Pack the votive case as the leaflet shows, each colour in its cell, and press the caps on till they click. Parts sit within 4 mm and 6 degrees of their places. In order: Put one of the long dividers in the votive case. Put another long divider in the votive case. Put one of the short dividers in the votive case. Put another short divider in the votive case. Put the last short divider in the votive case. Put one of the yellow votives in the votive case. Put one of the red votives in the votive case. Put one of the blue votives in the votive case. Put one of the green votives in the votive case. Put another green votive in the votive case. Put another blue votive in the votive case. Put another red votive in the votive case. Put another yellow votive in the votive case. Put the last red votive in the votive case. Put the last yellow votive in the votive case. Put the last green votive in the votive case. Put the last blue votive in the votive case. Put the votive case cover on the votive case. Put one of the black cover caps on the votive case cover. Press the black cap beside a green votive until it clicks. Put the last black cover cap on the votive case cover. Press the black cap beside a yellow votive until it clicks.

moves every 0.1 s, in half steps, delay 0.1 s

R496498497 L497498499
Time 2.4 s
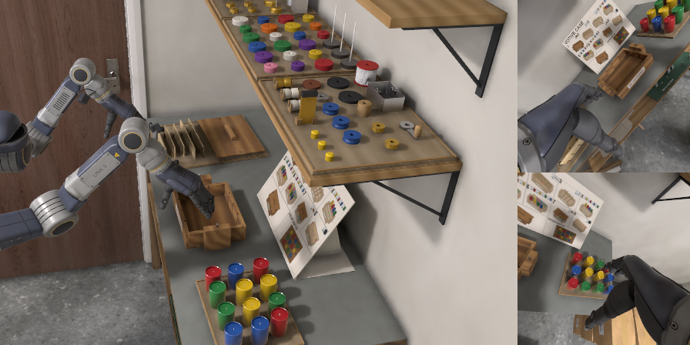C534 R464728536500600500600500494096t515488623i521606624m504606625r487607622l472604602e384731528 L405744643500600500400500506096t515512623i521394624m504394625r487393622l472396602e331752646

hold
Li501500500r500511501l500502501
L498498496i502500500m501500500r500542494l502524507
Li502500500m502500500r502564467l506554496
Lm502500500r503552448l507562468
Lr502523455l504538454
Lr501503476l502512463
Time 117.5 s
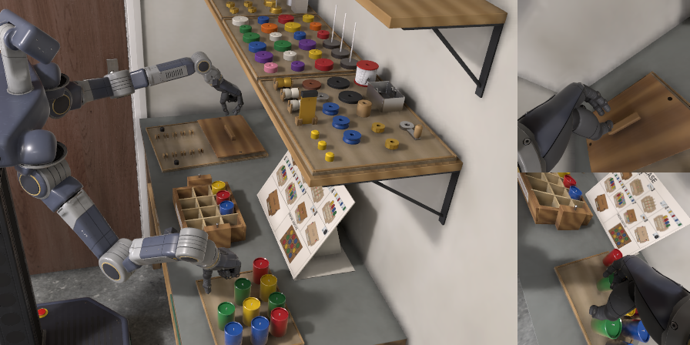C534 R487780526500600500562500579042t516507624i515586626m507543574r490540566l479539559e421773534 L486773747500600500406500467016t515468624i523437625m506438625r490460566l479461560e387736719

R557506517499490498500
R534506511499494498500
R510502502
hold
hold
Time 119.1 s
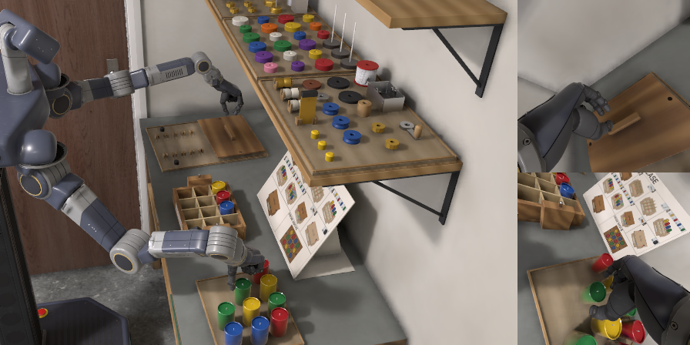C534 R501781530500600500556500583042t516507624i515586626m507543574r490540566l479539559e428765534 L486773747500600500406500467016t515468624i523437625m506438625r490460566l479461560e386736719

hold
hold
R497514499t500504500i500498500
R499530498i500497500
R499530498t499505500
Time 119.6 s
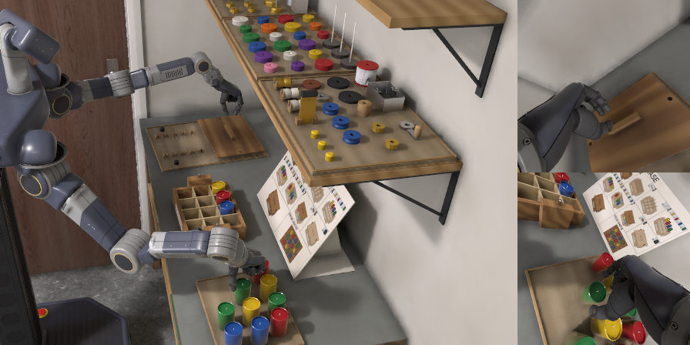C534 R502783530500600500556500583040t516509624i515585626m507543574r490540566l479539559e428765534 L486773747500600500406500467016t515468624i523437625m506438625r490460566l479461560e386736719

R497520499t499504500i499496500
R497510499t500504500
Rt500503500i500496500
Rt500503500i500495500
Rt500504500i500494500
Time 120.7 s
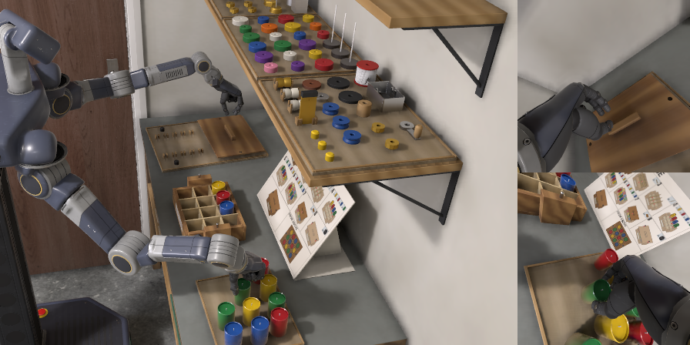C534 R502787530500600500556500583027t515516624i515573625m507543574r490540566l479539559e427767534 L486773747500600500406500467016t515468624i523437625m506438625r490460566l479461560e386736719

R498462501m500500497r500500497
R498430501t501519496i502483496m500500497r500500497l501501498
R496416511m500500497l500500498
R494418525i502482496m500500497r500500497l500500498
R491434551501498502500t502518497m500500497r500500497l500500498
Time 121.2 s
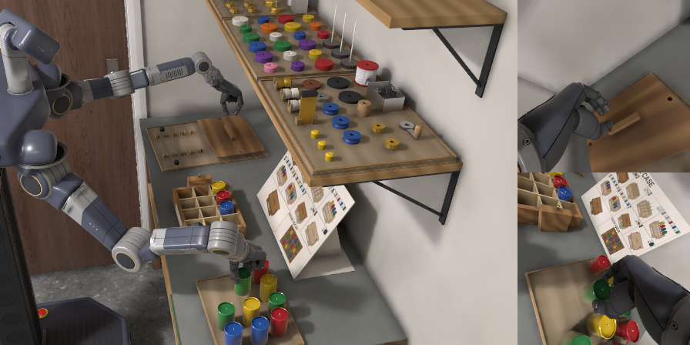C534 R502775531500600500556500583025t515518624i515573625m507543569r490540562l479540555e430762534 L486773747500600500406500467016t515468624i523437625m506438625r490460566l479461560e386736719

R487452575
R486472591500496500500m500500497r500501497l500501498
R485486598
R485494603502496499500
R483498603502496499500m500501498r499501499l500501499
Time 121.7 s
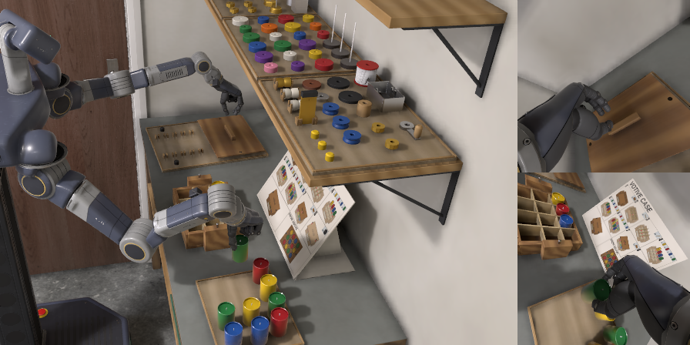C534 R498764554500600500554500584025t515518624i514573625m507543564r490541557l479541552e433764545 L486774747500600500406500467016t515468624i523437625m506438625r490460566l479461560e386736719

R484498601500496500500
R484498601501496502500
R484498601501496502500t501518496m500501500r500501499
R484500601500496500500
R485504598502496499500
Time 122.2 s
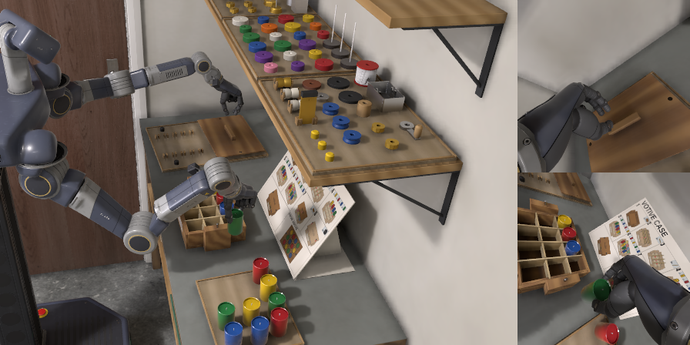C534 R495764579499600500551500586025t515518624i514573625m507545563r490542557l478542552e431767556 L486774747500600500406500467016t515468624i523437625m506438625r490460566l479461560e386736719

R485512594502496499500
R487530575
R490542549
R495530522
hold
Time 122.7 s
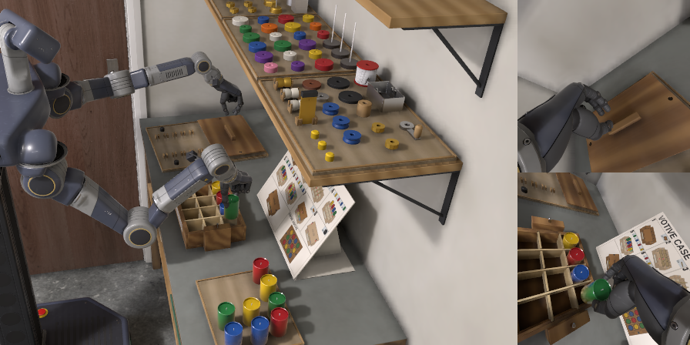C534 R491770602500600500549500587026t515518624i514573625m507545563r490542556l478542551e427771565 L486774747500600500406500467016t515468624i523437625m506438625r490460566l479461560e386736719

hold
hold
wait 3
R498498496
hold
hold
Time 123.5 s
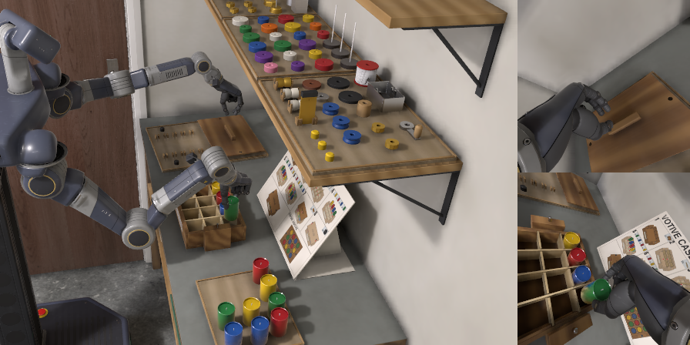C534 R491772602500600500549500587026t515518624i514573625m507545563r490542556l478542551e426772565 L486774747500600500406500467016t515468624i523437625m506438625r490460566l479461560e386736719

hold
R496516497
R497532499
R499540498
R499540498
R499540498
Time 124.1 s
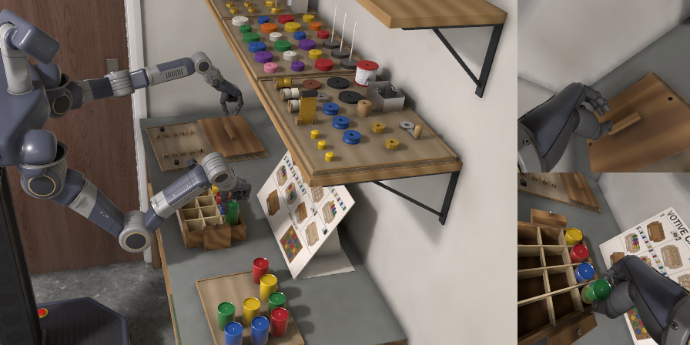C534 R491778602500600500549500587026t515518624i514573625m507545563r490542556l478542551e424775564 L486774747500600500406500467016t515468624i523437625m506438625r490460566l479461560e386736719

R497538499
R497526499
R497514499
R499504498
hold
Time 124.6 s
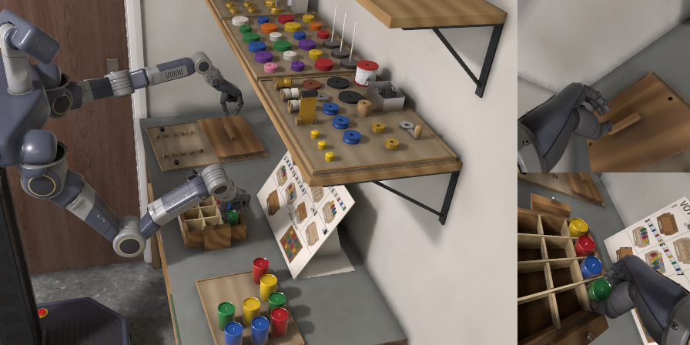C534 R491786602500600500549500587026t515518624i514573625m507545563r490542556l478542551e420778564 L486774747500600500406500467016t515468624i523437625m506438625r490460566l479461560e386736719

hold
R499498498500498500500t500513498i502487498r500501500
Rt500505499i501495499
R496498497500498500500t500499500i500501500r500499500
R496494497500498500500t500498500i499502500r500499500
